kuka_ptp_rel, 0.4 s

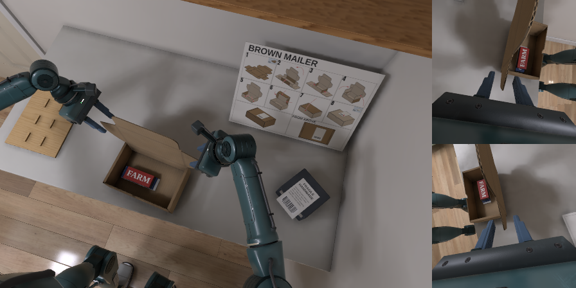R joints 77 41 -74 79 105 -78 -55, 542 -154 1009, -1 51 -86, 100 -1 -2, 40. L joints 76 40 -76 79 103 -76 -54, 539 146 993, -2 -50 -87, -100 -1 3, 40. Torso joints 441. Base. Camera 321 -298 1792, 33 13 -93, 38 -92 0

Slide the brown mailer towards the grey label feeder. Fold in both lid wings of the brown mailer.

R: PTP_REL {A1 -2.20, A2 -2.20, A3 -2.69, A4 -0.49, A5 -1.41, A6 4.64, A7 0.17}
L: PTP_REL {A1 -2.11, A2 -1.55, A3 -0.77, A4 -0.35, A5 -1.60, A6 2.56, A7 0.23}
